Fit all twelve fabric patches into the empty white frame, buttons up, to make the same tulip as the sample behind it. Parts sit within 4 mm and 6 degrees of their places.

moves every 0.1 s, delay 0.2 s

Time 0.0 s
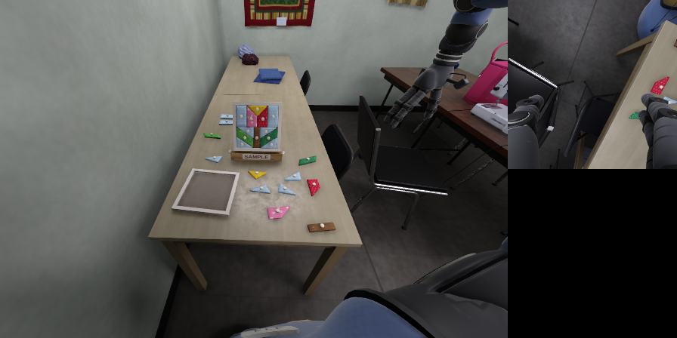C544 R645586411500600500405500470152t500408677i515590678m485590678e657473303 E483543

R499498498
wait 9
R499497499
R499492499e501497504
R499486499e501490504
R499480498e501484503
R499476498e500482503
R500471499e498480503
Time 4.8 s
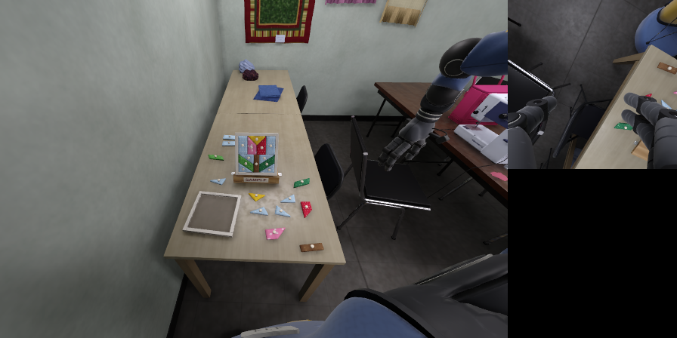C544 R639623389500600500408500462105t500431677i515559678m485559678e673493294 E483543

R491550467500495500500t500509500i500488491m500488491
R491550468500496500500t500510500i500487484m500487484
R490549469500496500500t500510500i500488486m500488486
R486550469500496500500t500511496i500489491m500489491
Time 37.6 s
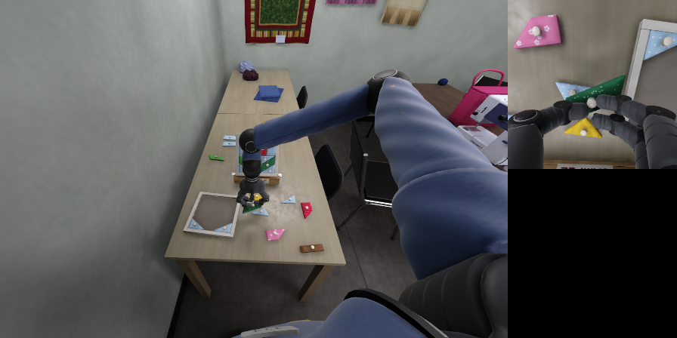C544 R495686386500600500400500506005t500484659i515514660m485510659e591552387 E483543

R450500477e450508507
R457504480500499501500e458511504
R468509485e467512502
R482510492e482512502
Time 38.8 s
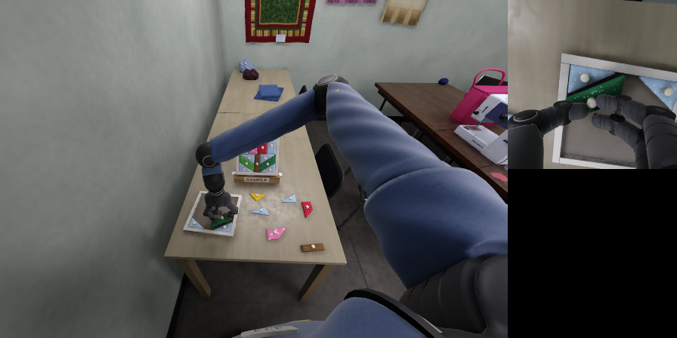C544 R463690371500600500400500502005t500484659i515514660m485510659e558558391 E483543

hold
R500499499
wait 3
R500502499500499500500
R500504500500498500500
R499506500
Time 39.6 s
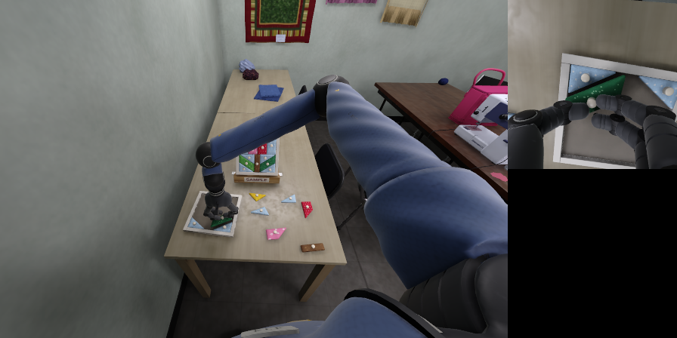C544 R463690371500600500400500503005t500484659i515514660m485510659e558558391 E483543

R499507499
R500508498
R500507498
R499505498
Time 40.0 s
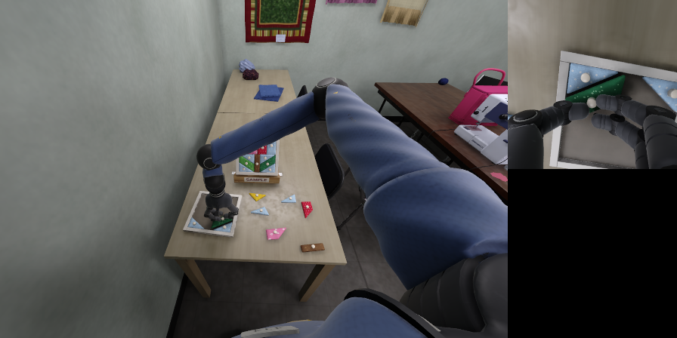C544 R463693372500600500400500501005t500484659i515514660m485510659e558560391 E483543

R500503498
R501501498
R502500498
hold
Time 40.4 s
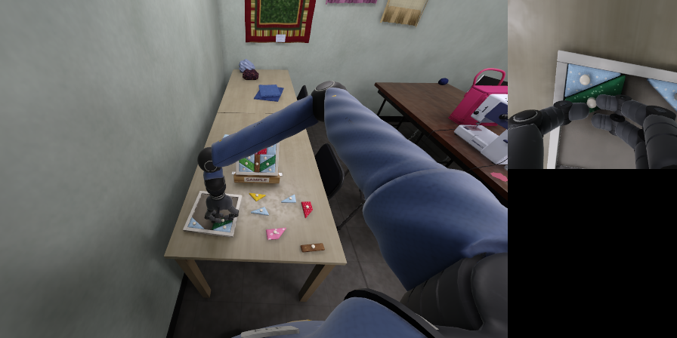C544 R463696371500600500400500501005t500484659i515514660m485510659e558562391 E483543

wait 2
Ri500499500
Rt500500501i500499500
Rt500498500i500502500m500502500
Rt500497500i500503500m500503500
Rt500495500i500505500m500505500
hold
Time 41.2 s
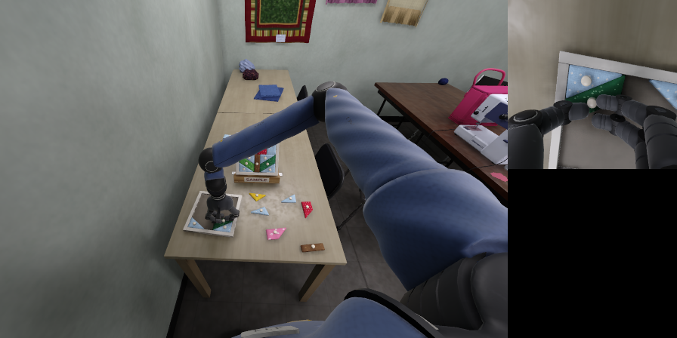C544 R464696371500600500400500501007t500484659i515515660m485510659e558562391 E483543

Rt500497500
Rt500498500i500502500
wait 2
Rt500500501i500501501
hold
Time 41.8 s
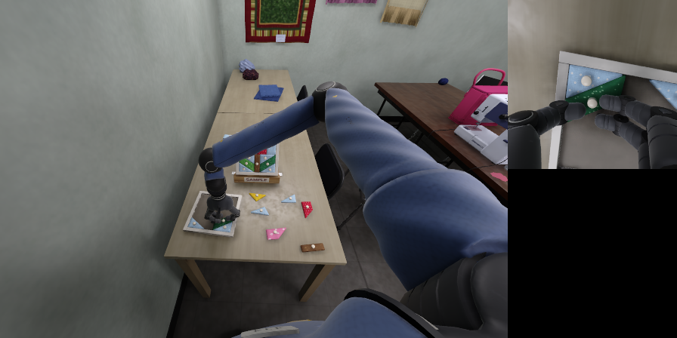C544 R464696371500600500400500501016t500479659i515520660m485515660e558562391 E483543

Rt500501500
R499497499t500498500i500504500m500505500
R499492499t500497500
R502483500t500499500i500501500
R508474502500499500500i500499500m500503501e510482500
R520474507500496500500i500498500e522480499
R536481513500492500500e540484497
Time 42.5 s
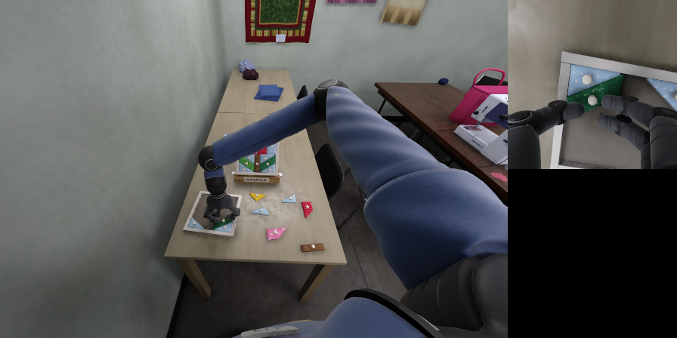C544 R464693371500600500400500501021t500477659i515523660m485519660e560560391 E483543

R548491518500488500500e549489494
R552496521500486500500e552491492
R552498521499486499500e550491490
R552499520500485499500e548492488
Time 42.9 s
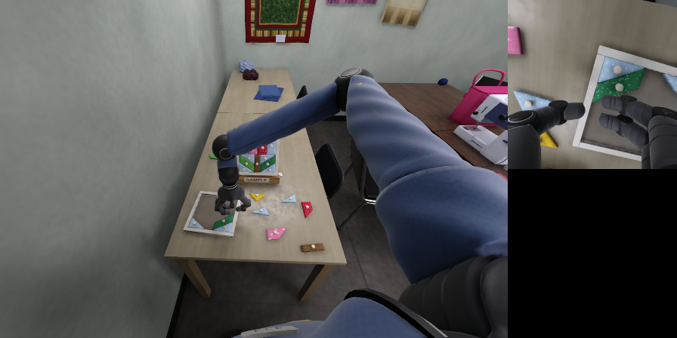C544 R479685378500600501401500489020t500478659i515521660m485521660e576552390 E483543

R552499519500485499500e548493486
R552497521500485500500e550493483
R552499520500486500500e547495482
R551498520500486500500e544495481
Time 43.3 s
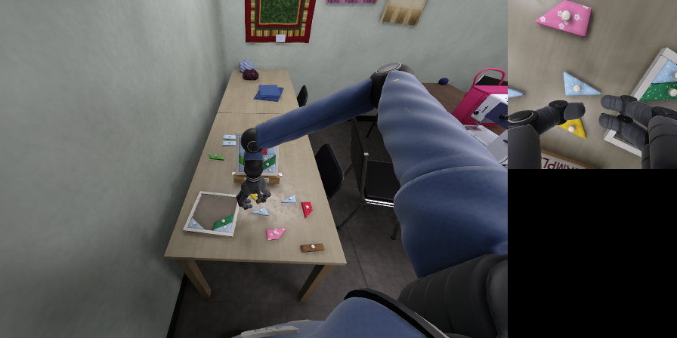C544 R502685387500600500406500466020t500478659i515521660m485521660e597548384 E483543

R551498520500485499500e541495481
R551500519500485499500e537497481
R545499518501487500500e536503480
R538500515501490500500e532515481
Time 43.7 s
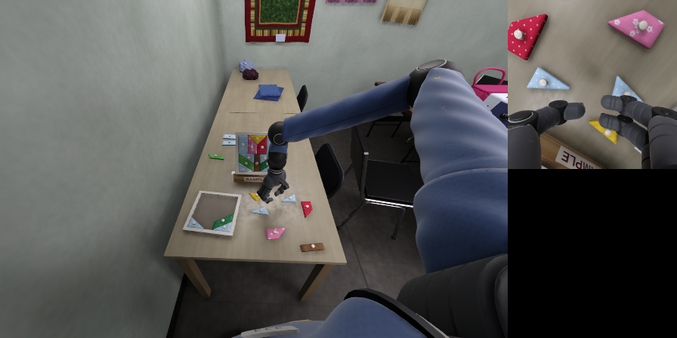C544 R526685397500600500416499446020t500478659i515521660m485521660e618545376 E483543

R528500511500492499500e522511487
R516502506500495499500
R507501503501497499500
R502500500
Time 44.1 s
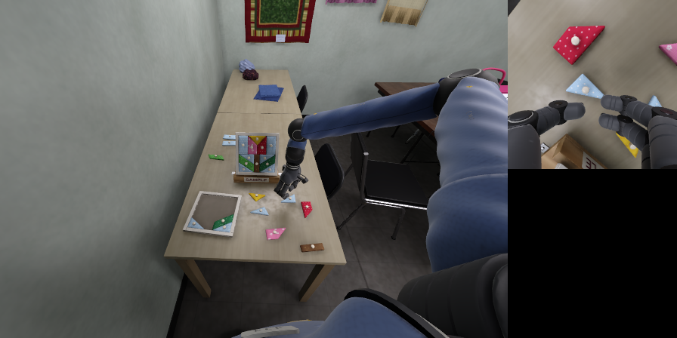C544 R543686404499600500426499432020t500478659i515521660m485521660e631548368 E483543

hold
hold
R500503499
R500509499
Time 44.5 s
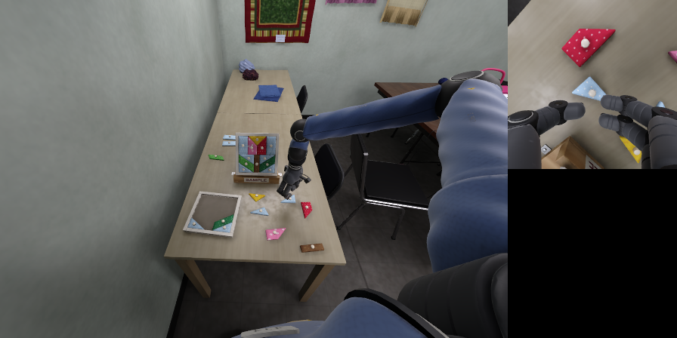C544 R545687405500600500428500430020t500478659i515521660m485521660e632548368 E483543

R499514499
R499516498
R499516498
R500515499
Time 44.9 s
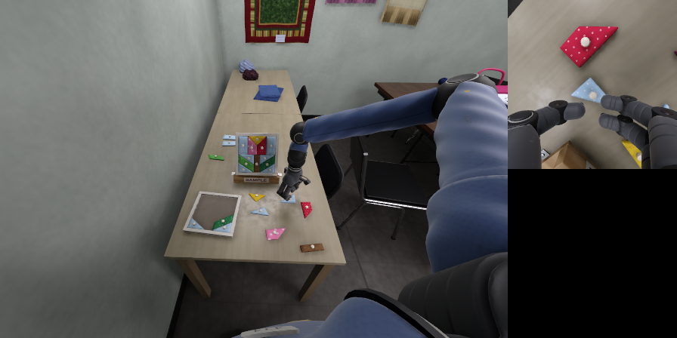C544 R545691405500600500428500430020t500478659i515521660m485521660e631550368 E483543

R500511499
R499507499
hold
hold
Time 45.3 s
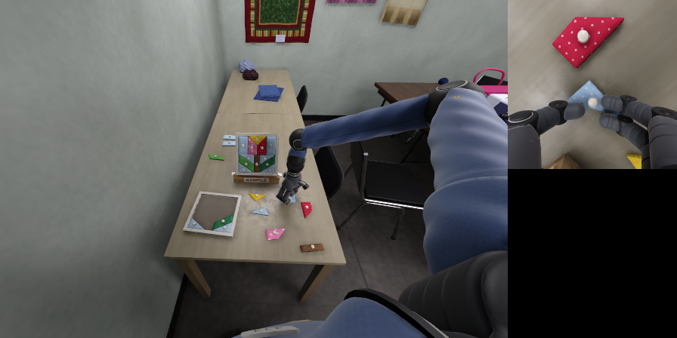C544 R545698405500600500428500430020t500478659i515521660m485521660e630554369 E483543

hold
R500499499t500505500i500495500m500495500
hold
Ri500495500m500495500
Rt500503500i500495500m500495500
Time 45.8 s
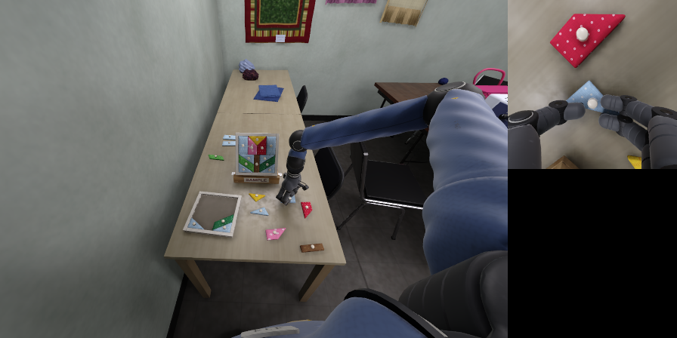C544 R545699405500600500428500430019t500479659i515520660m485520660e630555369 E483543

Rt500503500i500495500m500495500
Rt500503500i500501500m500495500
Rt500498500m500495500
Rt500498500i500502500m500495500
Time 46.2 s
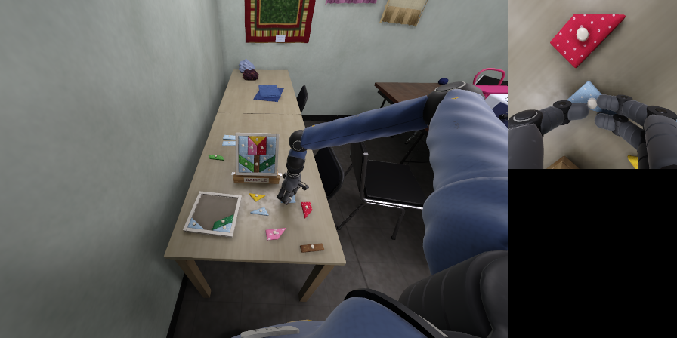C544 R545699405500600500428500430008t500484659i515515660m485514660e630555369 E483543

Rt500500499i500497499m500500499
Rt500502499m500501499
hold
hold
R500493499
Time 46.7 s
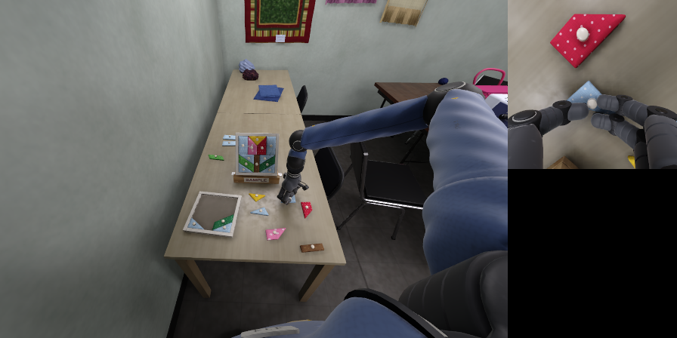C544 R545699405500600500428500430006t500484658i515515659m485510659e630555369 E483543

R499486498e502493499
R494476497500499500500e500488499
R486468495500496500500e499484501
R474473491500484500500
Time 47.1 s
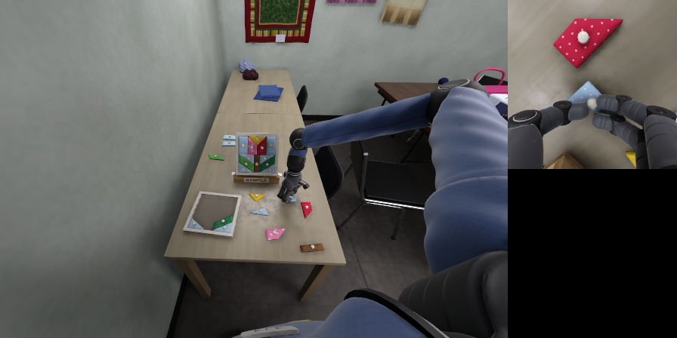C544 R545695405500600500428500430006t500484658i515515660m485510659e630553369 E483543

R464482487500472500500
R462492486500467499500
R463496488500466500500e470495516
R465498488499465500500e468492516
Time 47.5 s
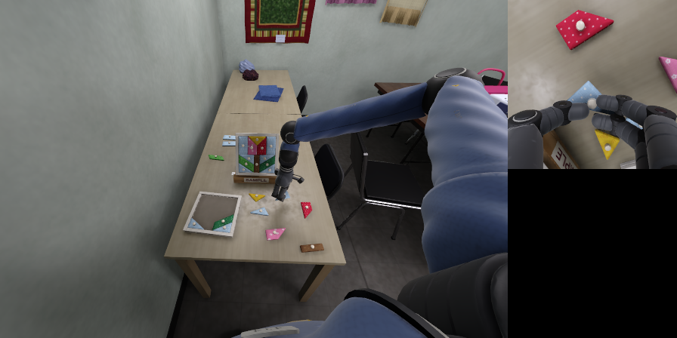C544 R533686401500600501452500412006t500484658i515515660m485510659e625548372 E483543

R467498487499465500500
R465498486500464500500
R465499486500464500500
R465499487500465501500e467494512
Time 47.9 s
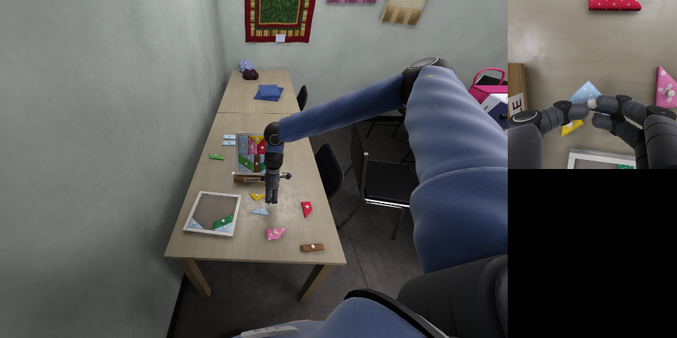C544 R518685396500600500505500400006t500484658i515515660m485510659e611544379 E483543

R465499488500465501500e467494511
R466498488500465500500e467496510
R466498487500465500500e467496509
R465498487500464501500e465495508
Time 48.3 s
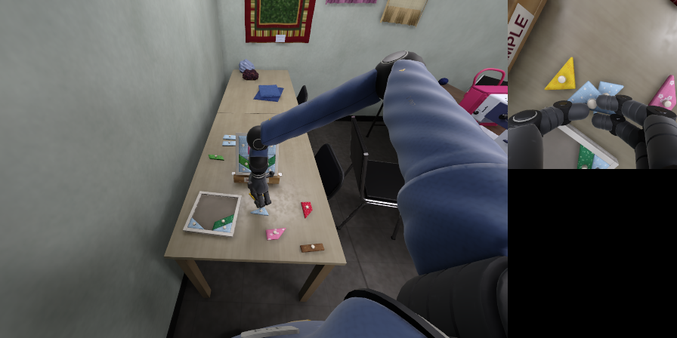C544 R502685390500600500557500418006t500484658i515515660m485510659e596541385 E483543

R466498488500465501500
R466499487500465500500
R466499487500465500500e467505505
R465499487500464501500e472512504
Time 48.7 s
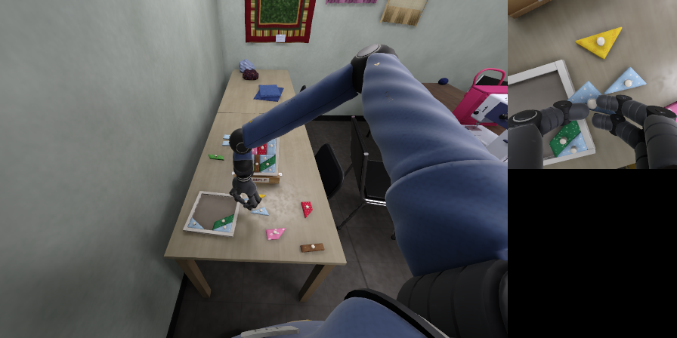C544 R487685385500600500592500460006t500484658i515515660m485510659e579538388 E483543

R466499487500464501500e472507504
R467499488500465500500
R467502488500467500500
R474507489500471501500
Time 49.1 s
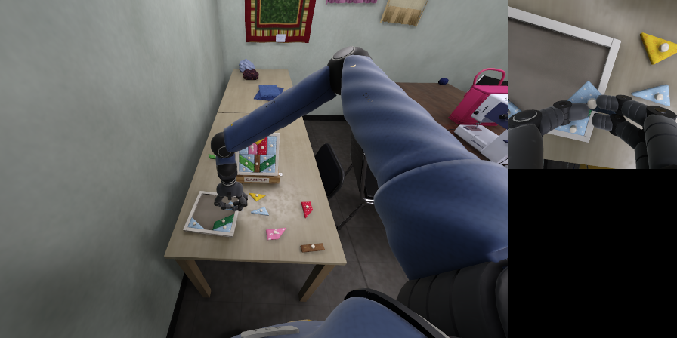C544 R472686379500600499599500515006t500484658i515515660m485510659e565541390 E483543

R482509493500477501500
R492509496500485500500
R498507498501491500500
R500503499501496501500
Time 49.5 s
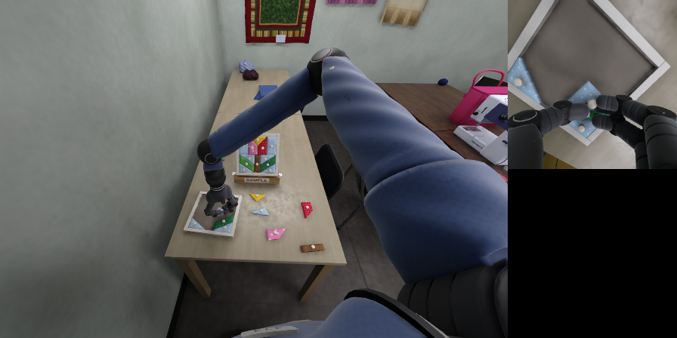C544 R463690376500600499585501553006t500484658i515515660m485510659e551541391 E483543

R499500499500499501500
hold
hold
R500501499500499500500
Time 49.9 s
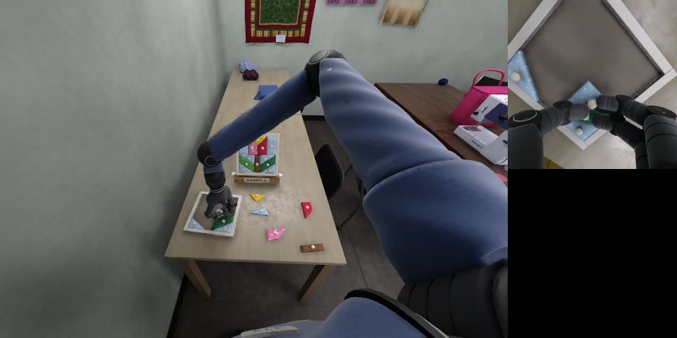C544 R462691376499600500582501558006t500484658i515515660m485510659e550541391 E483543

R501504498500498499500
R501507498
R500508499500499500500
R500507499
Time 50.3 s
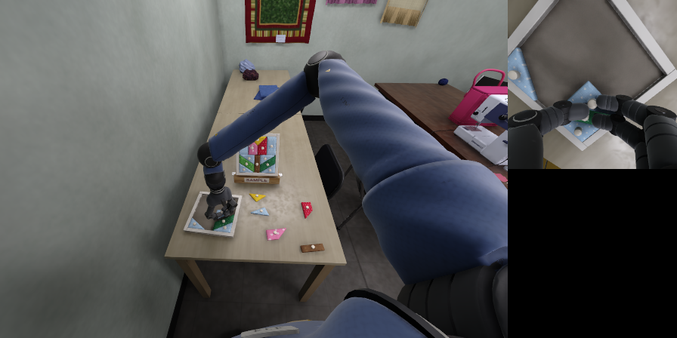C544 R463693376500600499581500559006t500484658i515515660m485510659e549542391 E483543

R500506499e505514501
R499505498e507518501
R500504498e507518502
R500501498501500500500
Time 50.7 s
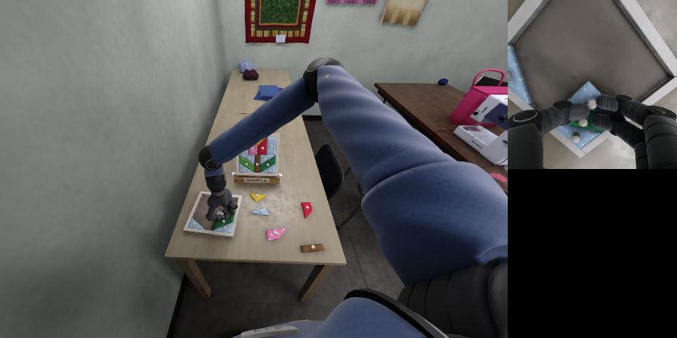C544 R463697376500600499580501560006t500484658i515515660m485510659e550546391 E483543

R500500498
hold
hold
hold
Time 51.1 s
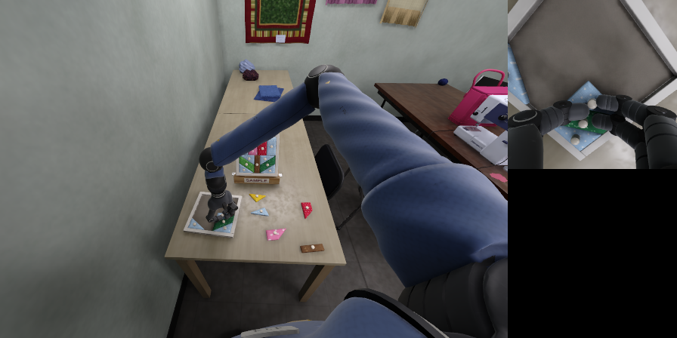C544 R463698375500600500580500560006t500484658i515514659m485510659e551551392 E483543

Rt500501500i500499500
R499499498t500501500i500499500
Rt500498500i500502500m500502500
Rt500497500i500503500m500503500
Rt500496500i500504500m500504500
hold
Rt500498500
Rt500498500i500502500
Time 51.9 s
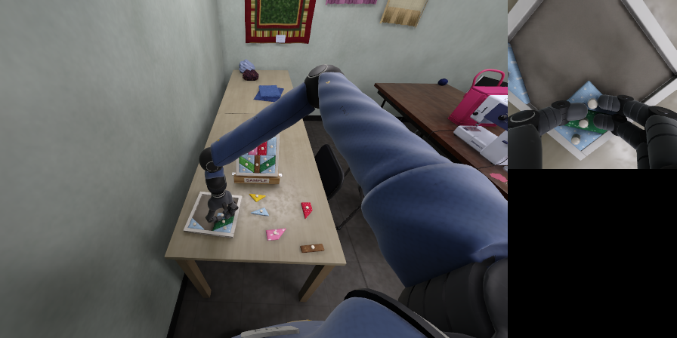C544 R463698375500600500580500560012t500481658i515518659m485514659e551551392 E483543

Rt500499500
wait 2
R500493499t500498500i500503500m500505500
R501487499i500504501m500506501
R506478497t500499501i500501501
R516473494
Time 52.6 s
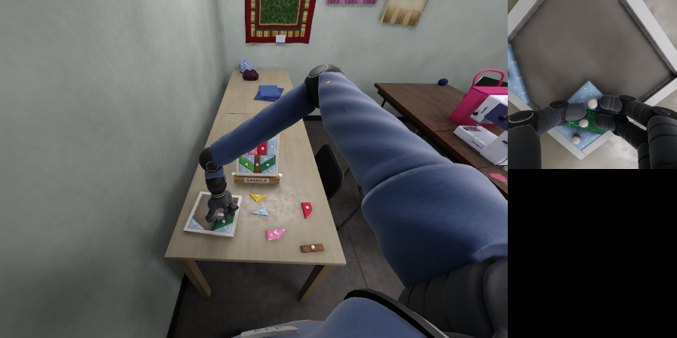C544 R463697375500600500580500560016t500479658i515520659m485515659e552550391 E483543

R533479489
R548489485m500501500
R555495483e551493495
R557497482
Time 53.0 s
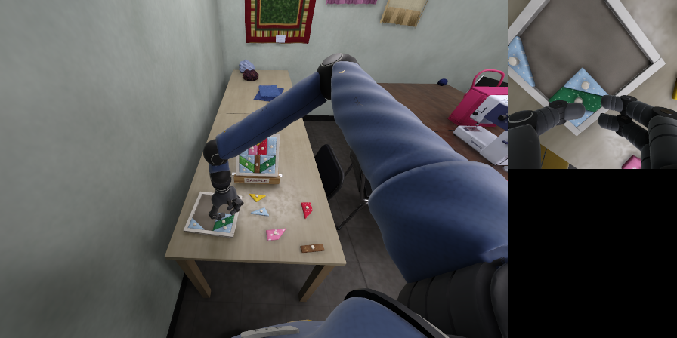C544 R471688373500600500580500560020t500478659i515521660m485520660e562543391 E483543

R556499482
R556500482
R557499482e555499484
R557499482e556498481
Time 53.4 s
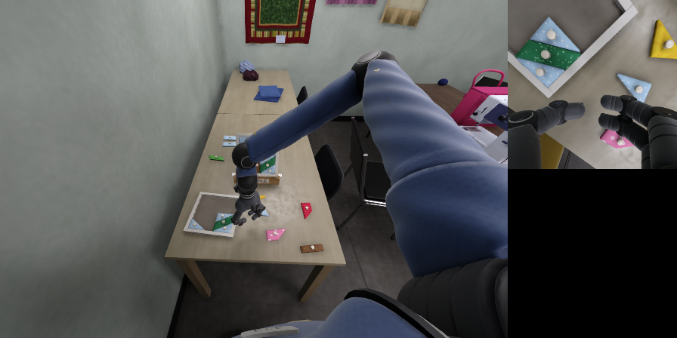C544 R496687366499600500580501560020t500478659i515521660m485520660e585542388 E483543

R557499482
R557499481
R556499482
R556499482e562503463
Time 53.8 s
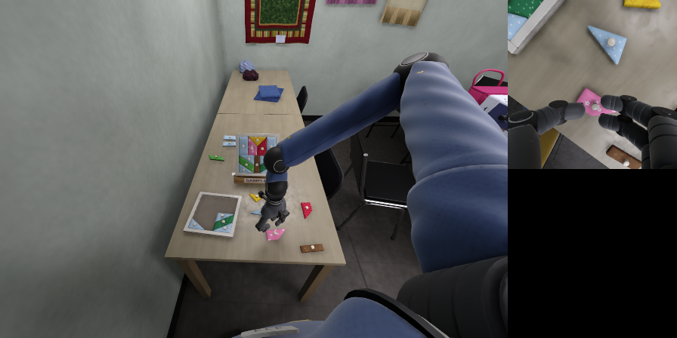C544 R522687358499600500580501560020t500478659i515521660m485520660e611541379 E483543

R555499483e560501459
R552499483e562506453
R544499485e558517451
R537500487e550524453
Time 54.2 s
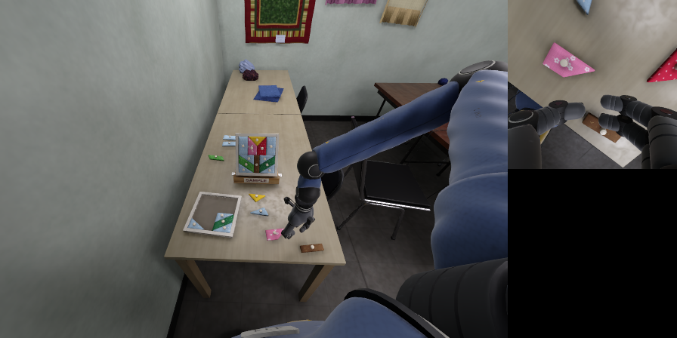C544 R547687351499600500580501560020t500478659i515521660m485520660e638542363 E483543

R526501491e536520463
R515501494e522514476
R506500497
hold
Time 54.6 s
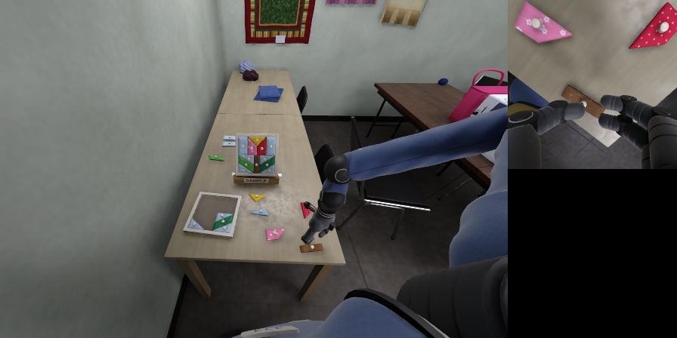C544 R564688346499600500580501560020t500478659i515521660m485520660e659550344 E483543

hold
hold
hold
B502501505
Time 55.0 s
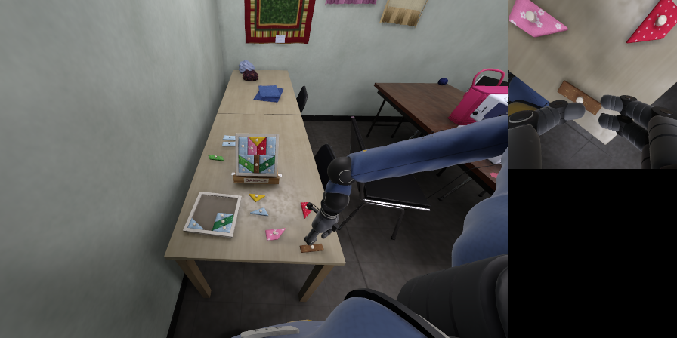C544 R566688346500600500580500560020t500478659i515521660m485520660e662552341 E483543

B507502515
B513502526
B517504537
B521506546
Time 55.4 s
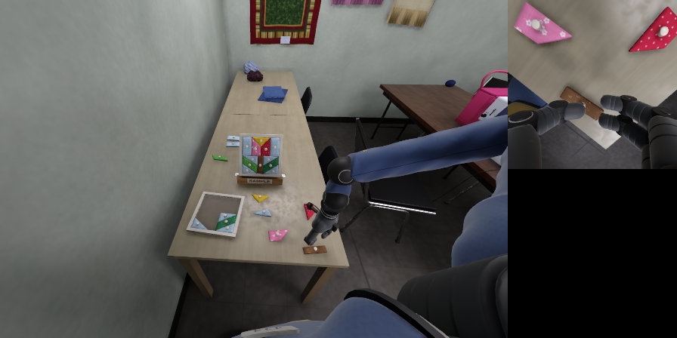C544 R565687347500600500580500560020t500478659i515521660m485520660e662552340 E483543

B526507555
B530508563
B532508568
B534509573
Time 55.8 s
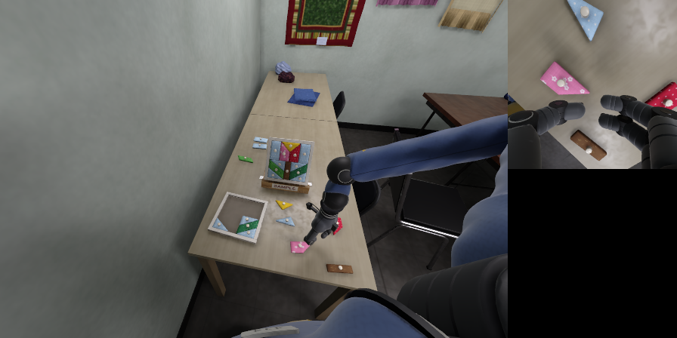C544 R565688346500600500580500560020t500478659i515521660m485520660e664552337 E483543

B535510575
B537510578
B536510576
B534510574
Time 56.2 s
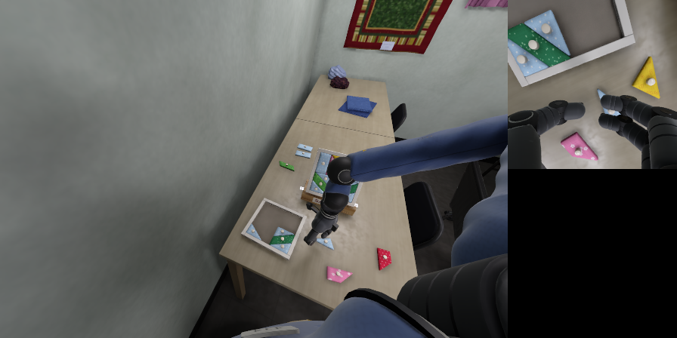C544 R565688346500600500580500560020t500478659i515521660m485520660e665552335 E483543

R500498498500500500500 B532509570
R500498498 B530508564
B527507556
B523506547
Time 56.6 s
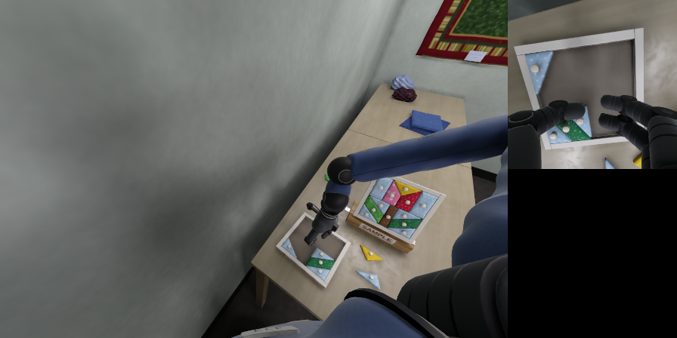C544 R566687345500600499580500560020t500478659i515521660m485520660e665552335 E483543

B517504537
B513503528
B508502517
hold
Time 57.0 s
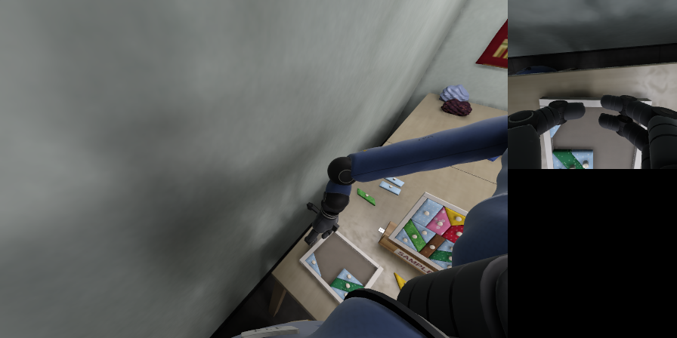C544 R566688345500600499580500560020t500478659i515521660m485520660e664552338 E483543

hold
B500500500
R499498500
Re503503497
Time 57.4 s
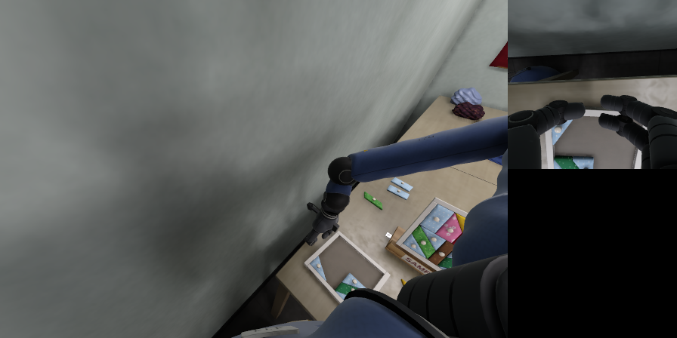C544 R566687346500600500580500560020t500478659i515521660m485520660e662552341 E483543

Re505507494
Re507511492
Re506511492
Re506512492
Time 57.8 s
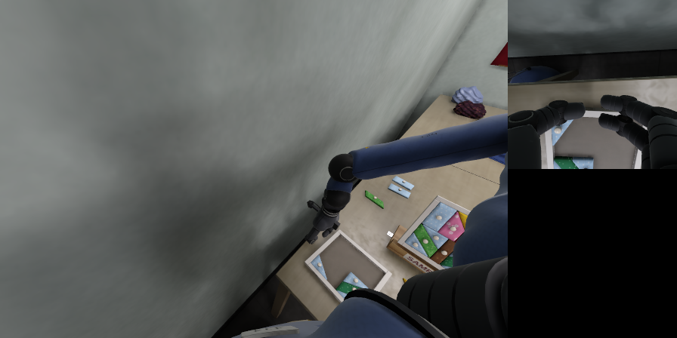C544 R566684346500600500580500560020t500478659i515521660m485520660e662549341 E483543

Re506514492
Re505512493
Re504511494
R499500499e503510495
